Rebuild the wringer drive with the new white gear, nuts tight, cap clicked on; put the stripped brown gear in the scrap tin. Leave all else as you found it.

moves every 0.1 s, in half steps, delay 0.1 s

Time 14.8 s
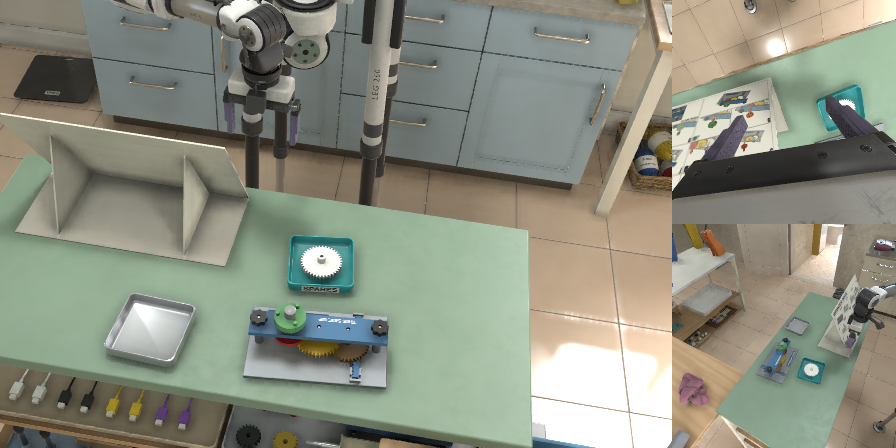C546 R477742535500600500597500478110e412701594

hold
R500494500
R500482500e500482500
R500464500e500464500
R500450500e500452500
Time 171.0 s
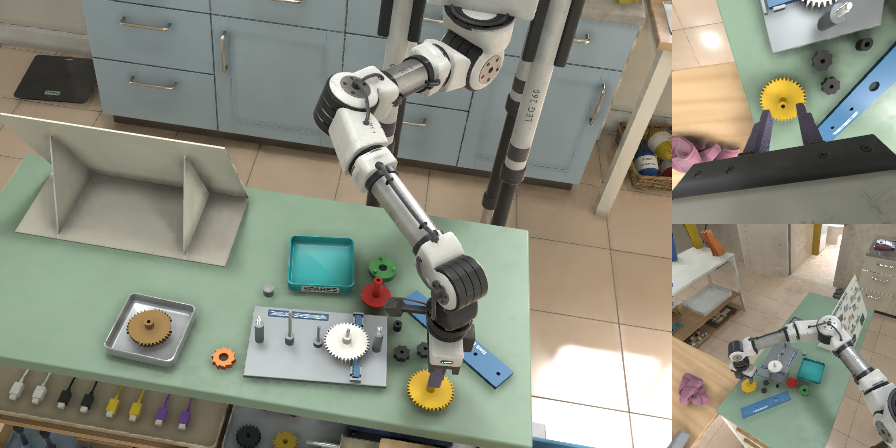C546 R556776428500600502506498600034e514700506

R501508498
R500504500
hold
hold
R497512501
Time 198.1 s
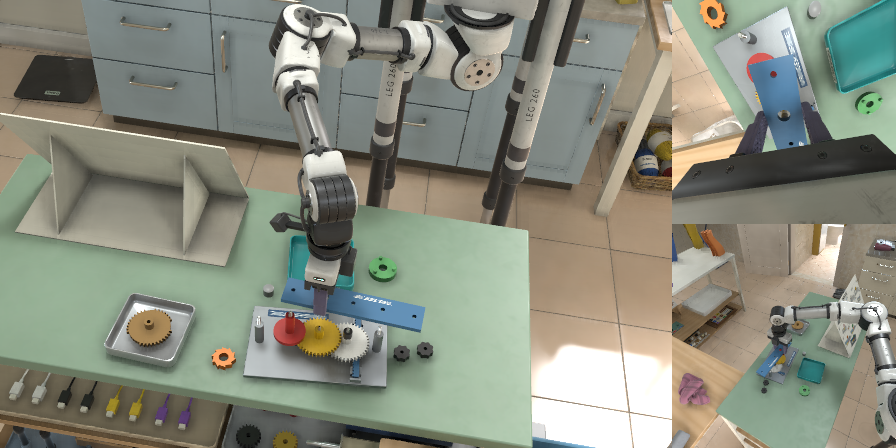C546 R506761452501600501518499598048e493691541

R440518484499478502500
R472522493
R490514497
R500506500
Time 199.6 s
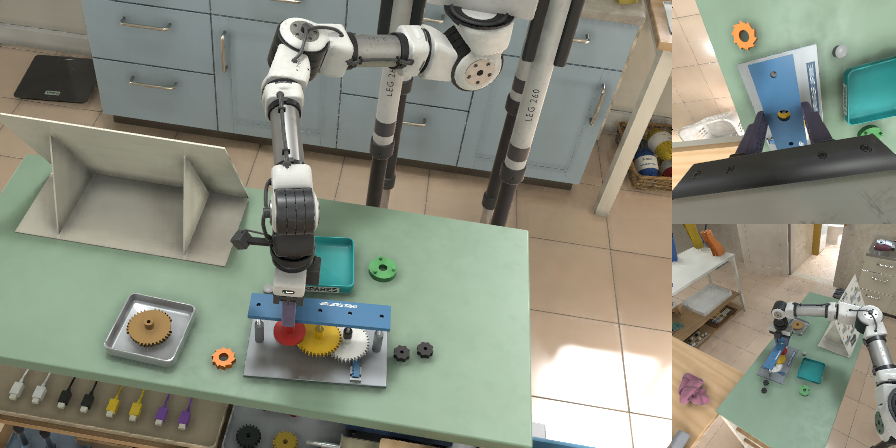C546 R495766450500600501506499600048e493696539

R500512500
R500512500
R500512500
R500512500
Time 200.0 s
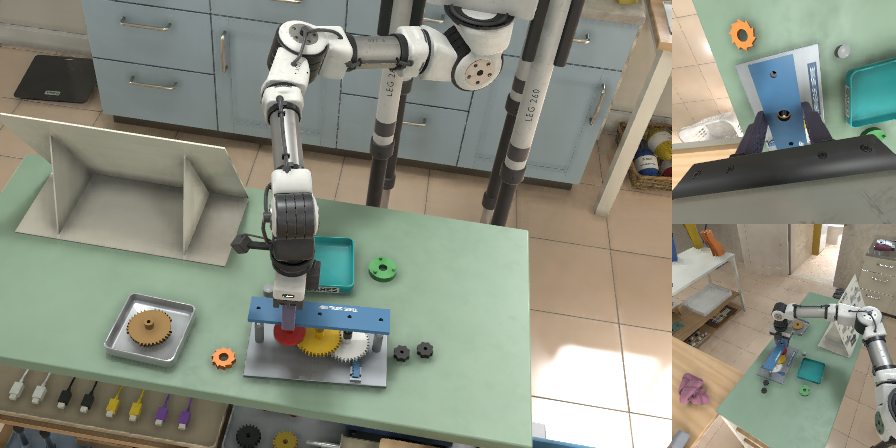C546 R495768450500600501506499600048e492698539

R500512500
R500510500
R500510500
R500510500
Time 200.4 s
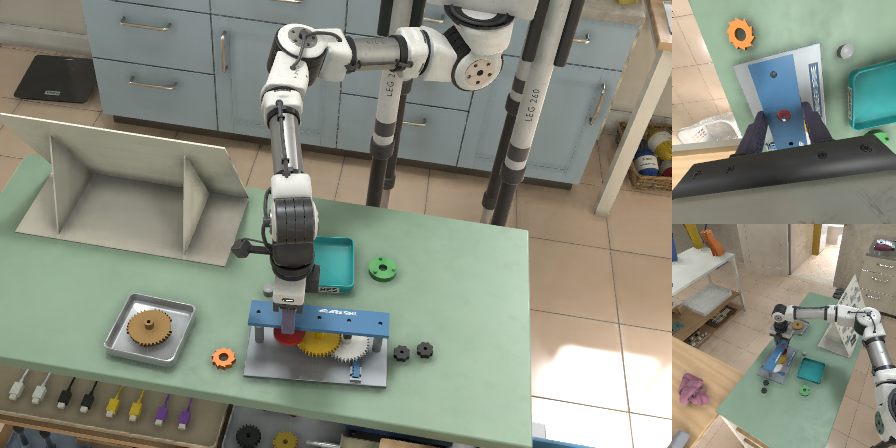C546 R495770450500600501506499600048e492699539

R500510500
hold
hold
hold
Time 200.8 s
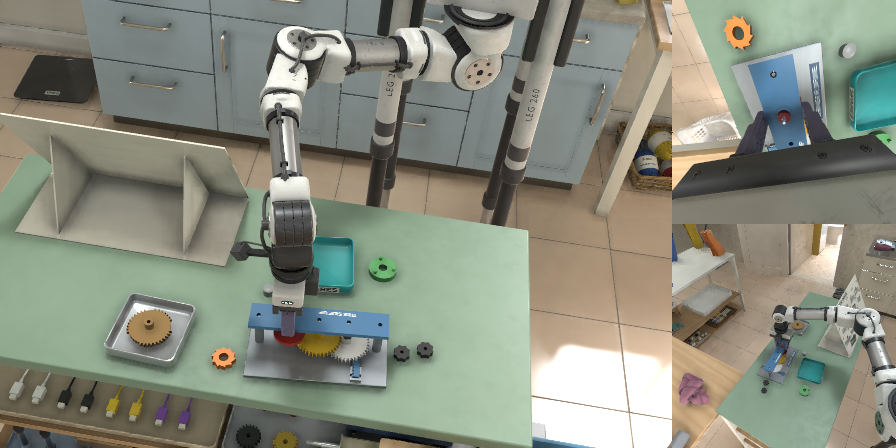C546 R495772450501600501506499600048e492700539

R499500502500498500500
hold
R500500500500498500500
hold
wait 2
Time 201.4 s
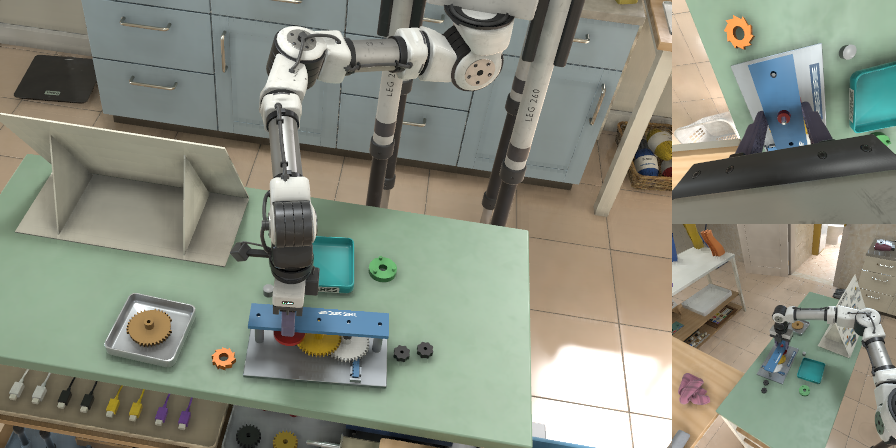C546 R495772450501600501505499600048e492700539

R500512500e501498498
R500524500
R500524500
R500514500500500500514
R500504500
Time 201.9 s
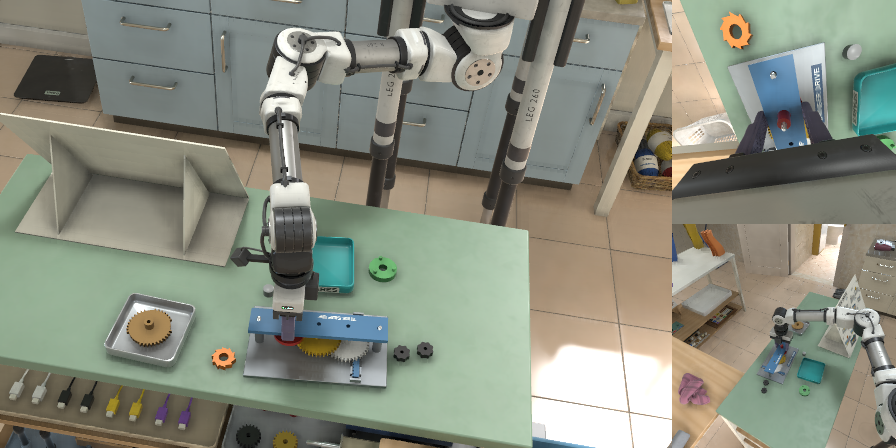C546 R495776450501600501505499600048e492701538

hold
hold
hold
hold
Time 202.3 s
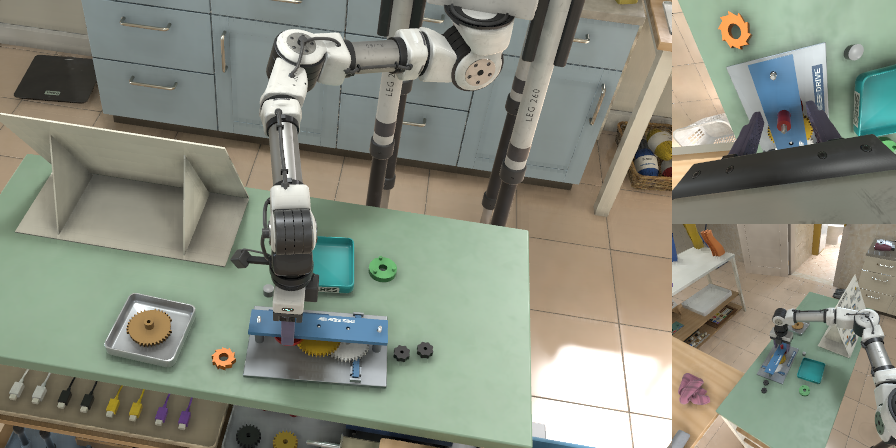C546 R495776450501600501505499600062e492701538

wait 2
R500486500
R504472500500498500486
R528462500500488500500
R558466499502478501500e507474495
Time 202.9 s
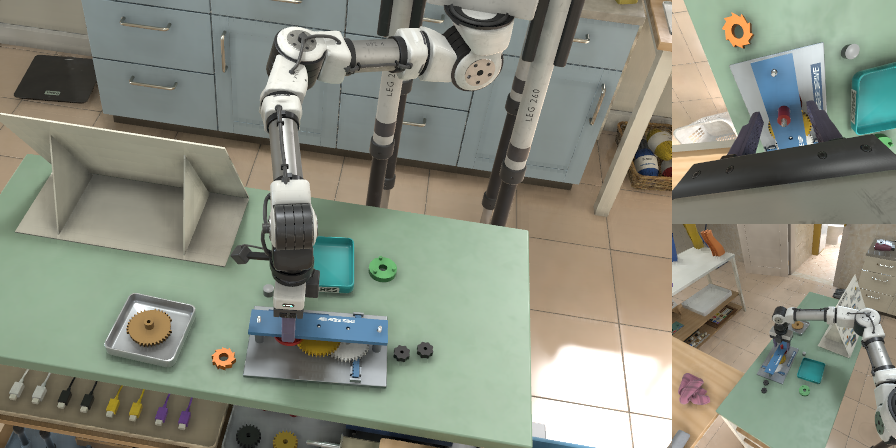C546 R496773450501600501504499600060e492700538

R585482496500470500500e509480489
R599496496500464500500e509488484
R606506496501460498500e509502475
R606506496500460500500e512500470
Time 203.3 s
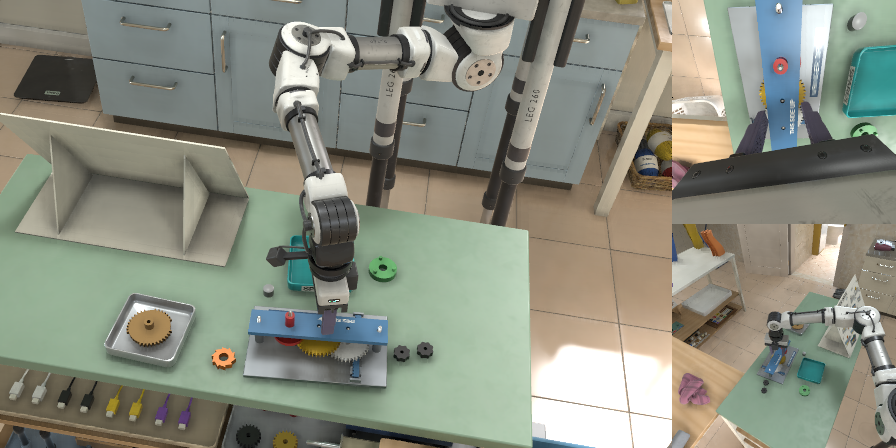C546 R513769449500600501482499598048e493697537

R606508496500460500500e514502467
R608506497500460500500e516502463
R608506497501460498500e519506458
R606512496501462498500e523504456
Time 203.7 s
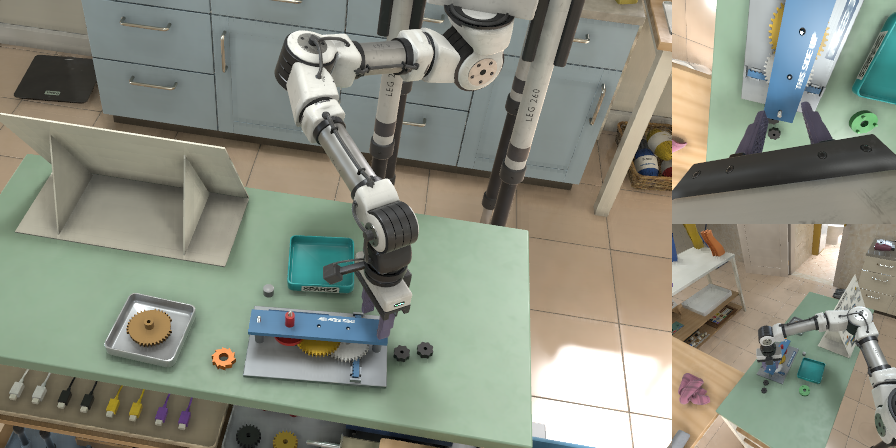C546 R534770449500600501455499589048e496697530

R599528496500464500500
R587542497500468500500
R559550497500478500500
R533548498501488498500
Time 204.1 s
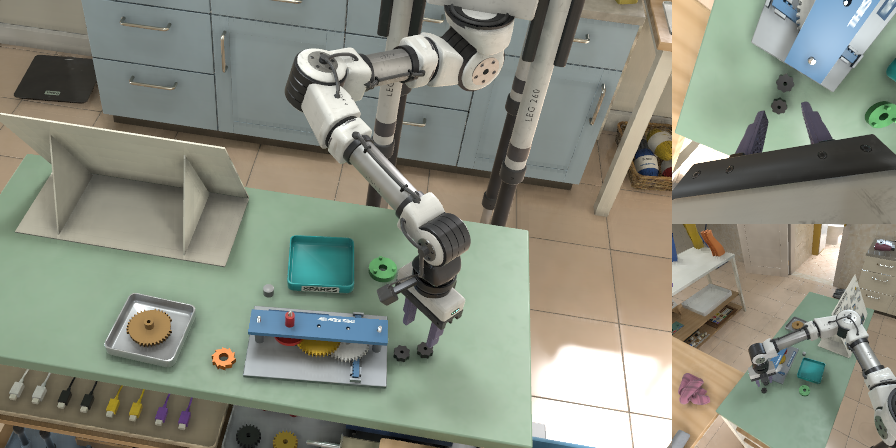C546 R553776449500600501435499576048e501700521

R512536500e502518492
R503520499498498499500e503506495
R498508499
hold
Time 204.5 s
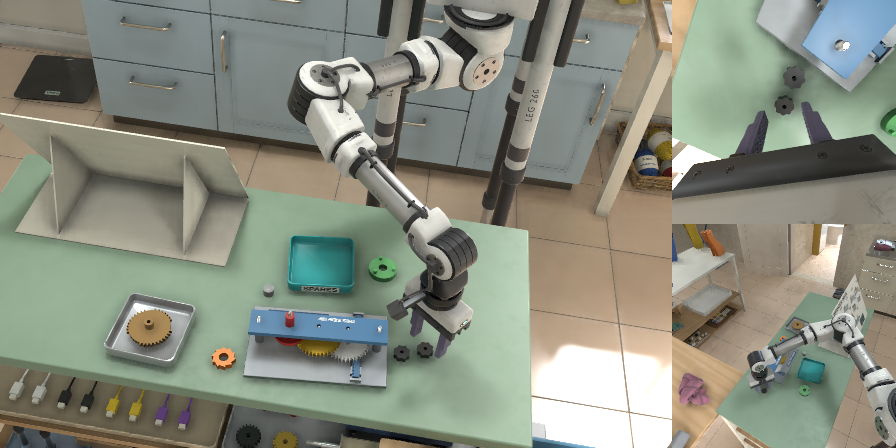C546 R556783448500600501432500574048e502704518

hold
hold
R497524501502502501500
R497542501
R497540501500502500500
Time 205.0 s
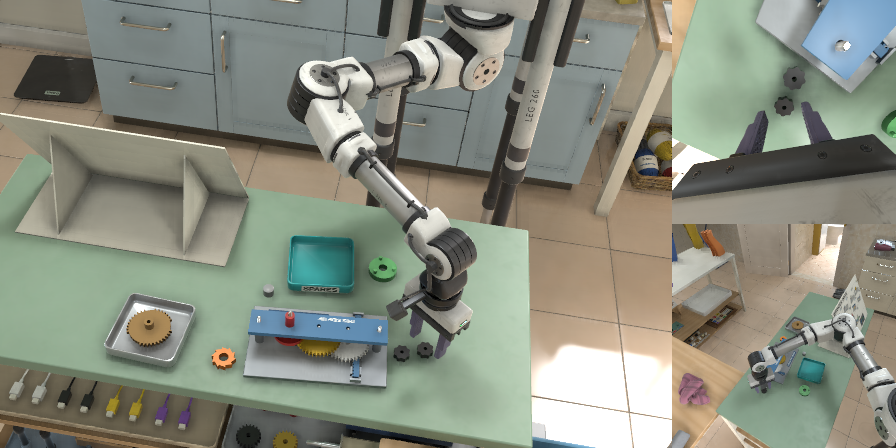C546 R555784448500600501433500574048e502704518

R498520499
hold
hold
hold
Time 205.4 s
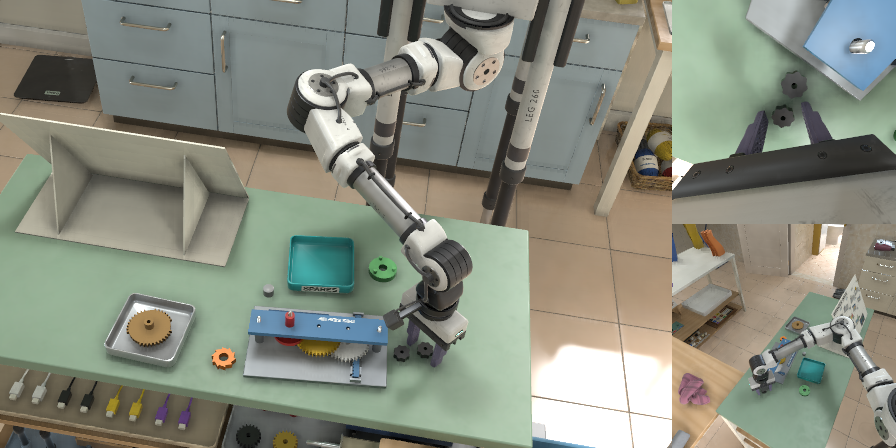C546 R555790449500600501433500575048e502708518

R500500500500500500460
R500500500500500500460
R500500500500500500460
hold
R500500500500500500460
R500500500500500500469
hold
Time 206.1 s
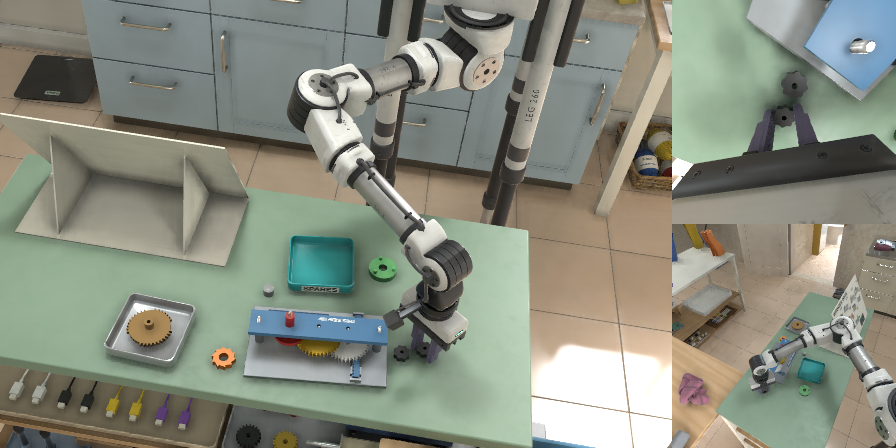C546 R555790449500600501434500575027e502708518

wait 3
R500494500
R498482499500498500500
R488456500500484500500e497472510
R474432501500468500500e491464520
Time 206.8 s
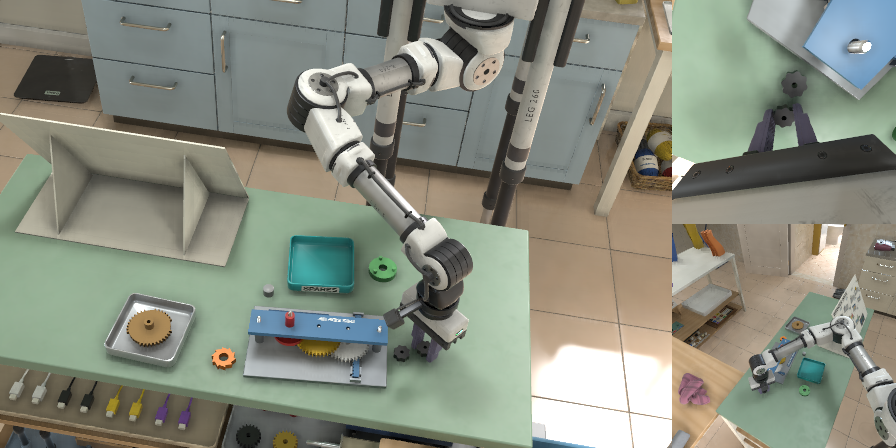C546 R555788448500600501433500574026e502707518

R456416500500446500500e488458530
R442414501503428499500e484466537
R430426502503414499500e483476538
R428444501500410500500e482488536
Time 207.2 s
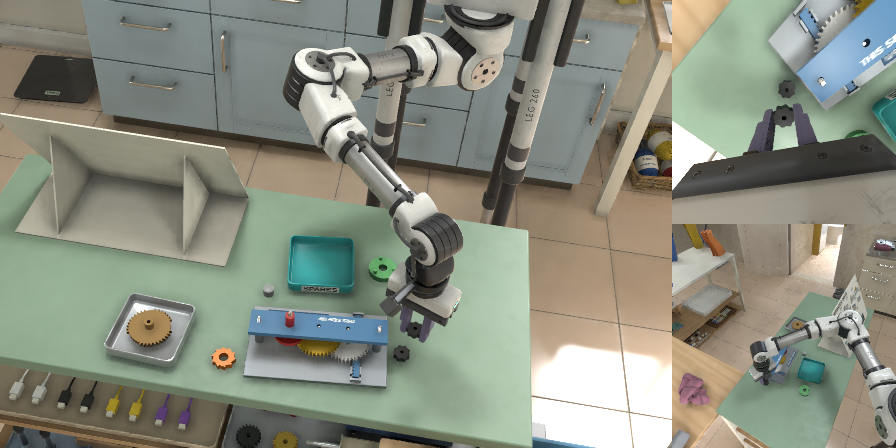C546 R547773448500600501412500548026e499700523

R438478499500422500500
R454504499500442500500
R475518500502468501500
R491514500
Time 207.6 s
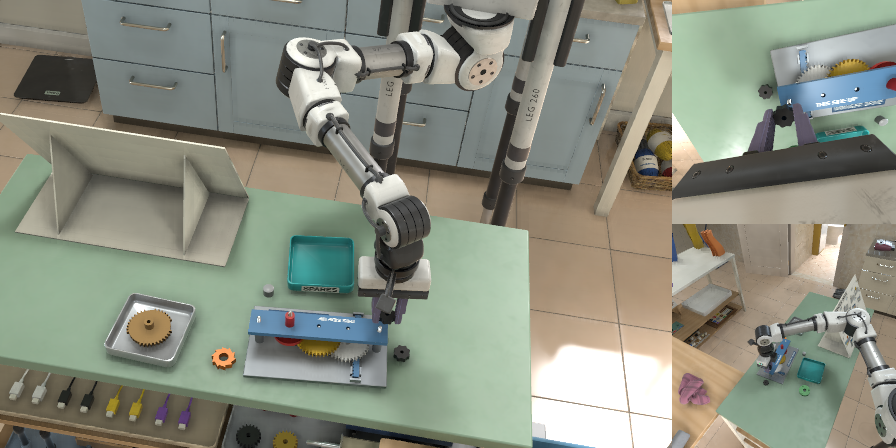C546 R535767448501600501400501497026e496700529

R500508500
hold
hold
hold
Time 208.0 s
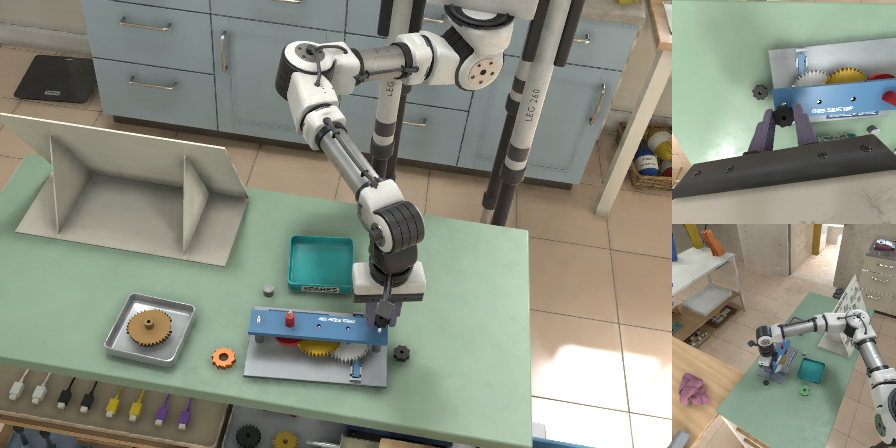C546 R534769448500600501400500492026e496701529

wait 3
R501502498
R499506497
R499508497
R499510497
R500512500
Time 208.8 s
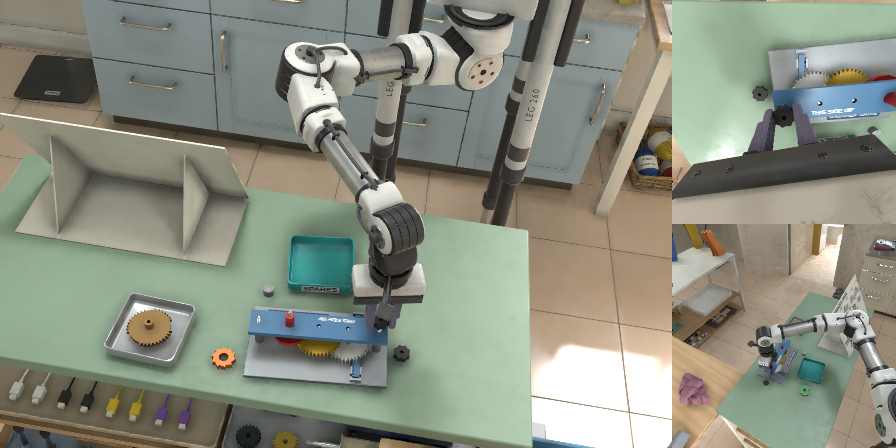C546 R534770448500600501400500492026e496702529

R500512500
R500512500
R500508500
hold
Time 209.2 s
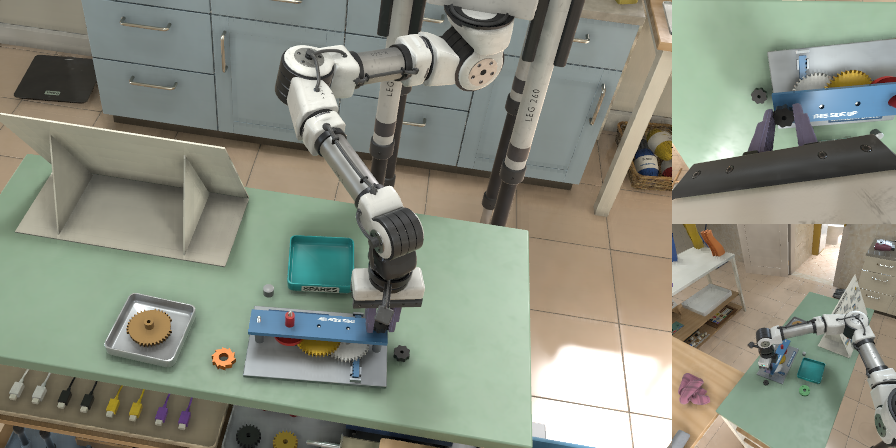C546 R534772448500600501400500492026e496703528

hold
R499500502500546500500e502486501
R499500502498594499500
R499500502498620499500e502484501
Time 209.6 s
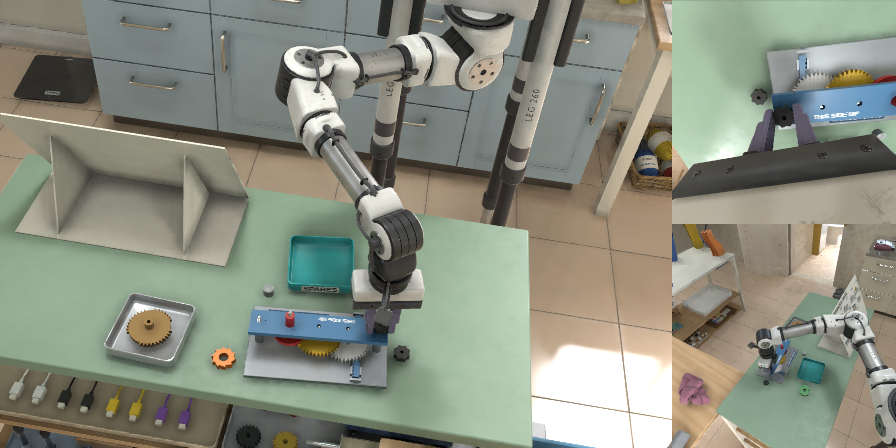C546 R534773448500600501400500501026e496703528

R499500502500622500500
R499500502500624500500e503480502
R499500502500624500500
R499500502499622502500e503480502
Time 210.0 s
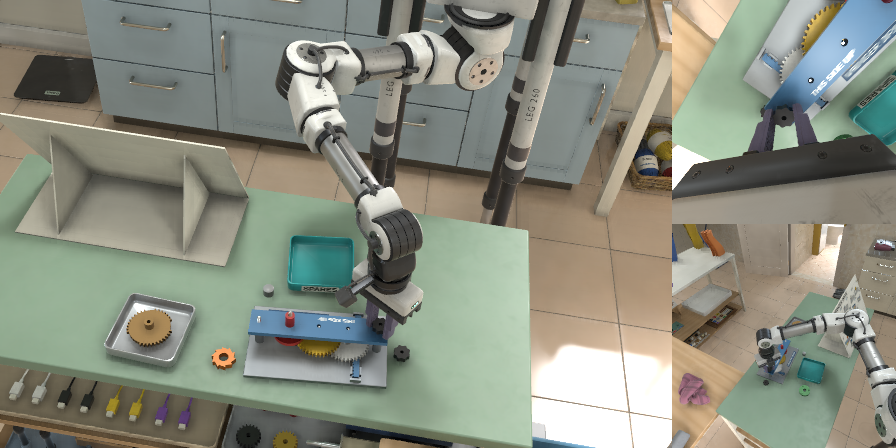C546 R534773448501600501434500575026e497700528

R501500503499622502500
R501500503499622502500e504478500
R501500503500622500500
R501500503499622502500e507474499
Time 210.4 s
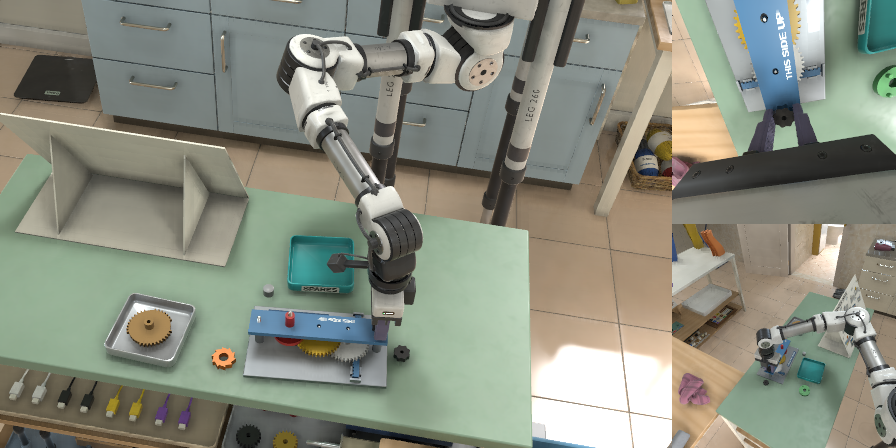C546 R534773448501600501512499599026e497697528

R501500503499624502500
R502500501499624502500e510470499
R503500502499622502500
R503500502499622502500e511472497
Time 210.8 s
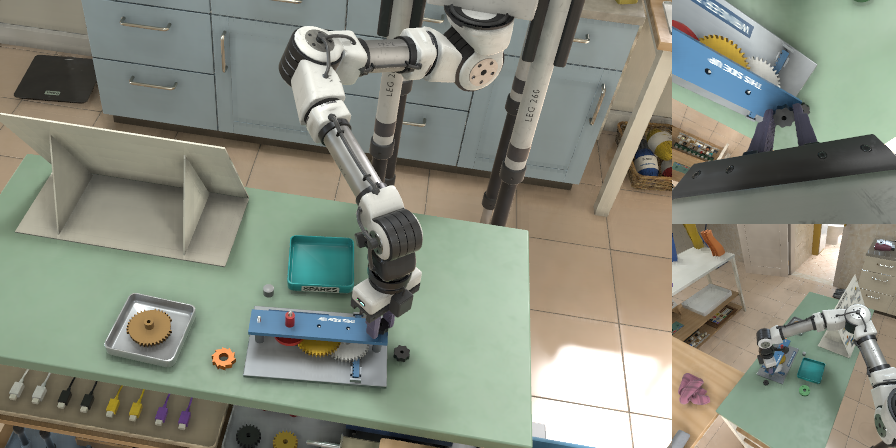C546 R534773448501600501583499556026e499692528

R504498500499622502500
R503500499499622502500e501498498
R503500499499622502500
R503498499499622502500
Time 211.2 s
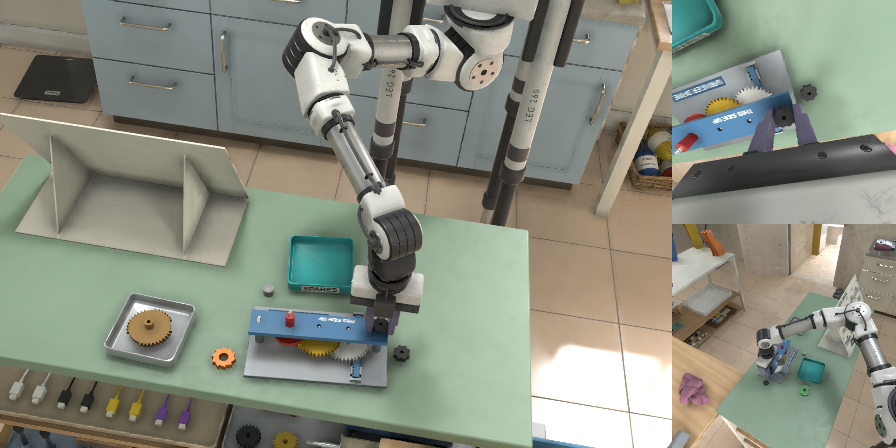C546 R534773448501600501597500476026e500689528

R503500499499622502500e501500498
R504498498499622502500
R504498498500622500500
R502498497497622501500
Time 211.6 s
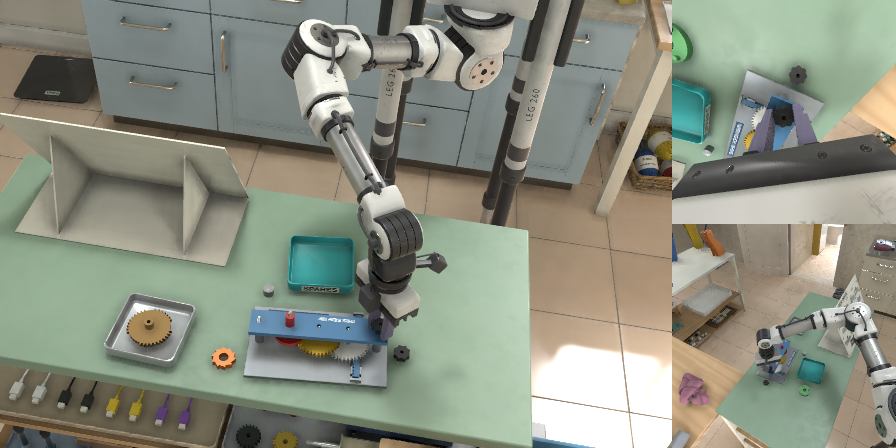C546 R534773448501600501546501411026e500690527

R502498497497622501500e500502500
R501498498500622500500
R502498497497614501516
R501498498497576501500e506484497
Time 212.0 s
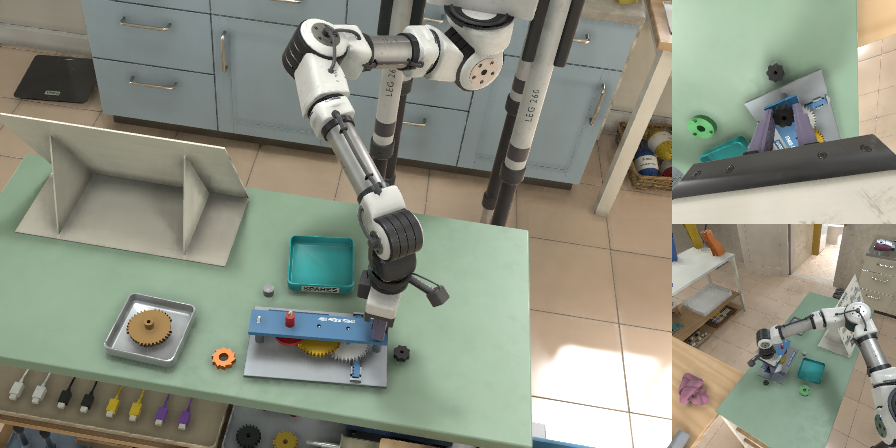C546 R534773448501600501465502406026e500689527

hold
hold
R501498498500500500500
hold
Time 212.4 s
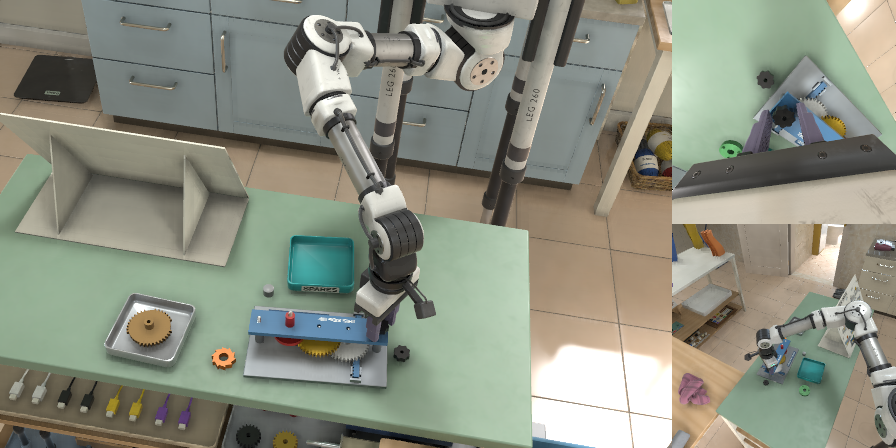C546 R534773448500600501436501423042e501687527

hold
hold
R499500502500452500500
R499500502500406500500e491520504
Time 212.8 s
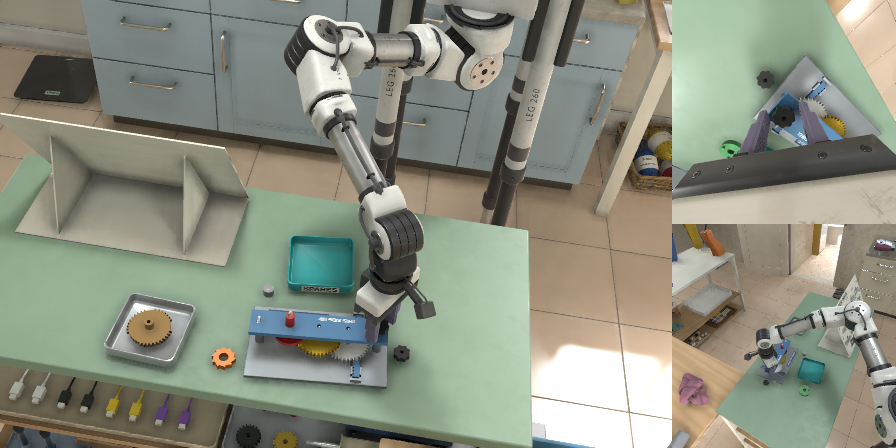C546 R534773448500600501436501423042e501687527

R499500502500380500500e490520506
R501500503500378500500
R502500501500376500500e492522502
R500500500502378501500
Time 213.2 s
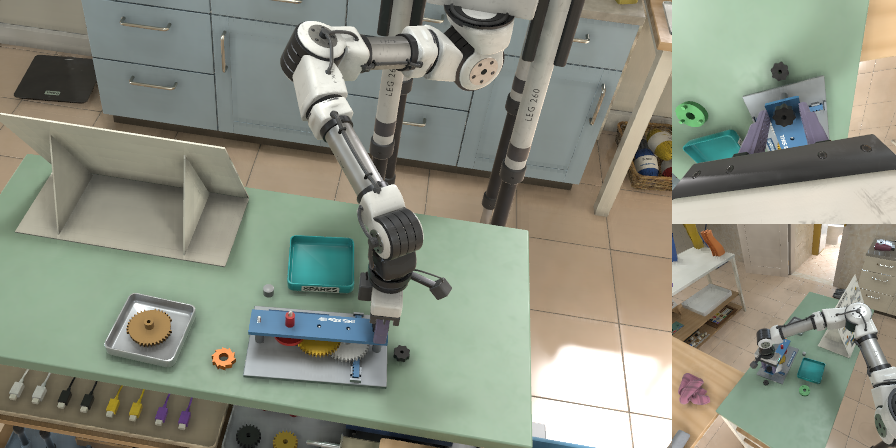C546 R534773448500600500502500400042e499691528

R498500499502378501500e496518500
R500500500502378501500
R500502500500378500500e495518502
R500500500501378498500
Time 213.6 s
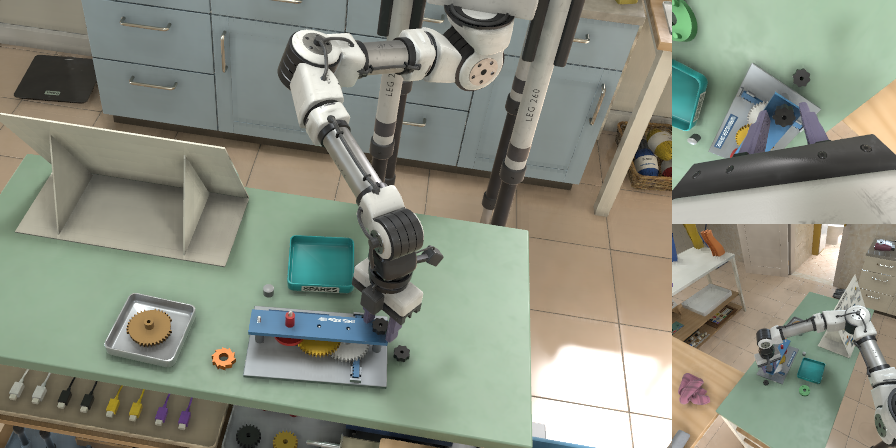C546 R534773448500600501576500436042e498696528

R499500502503378499500e496512502
R500502500502378501500
R500500500500378500500e497512501
R500500500500378500500
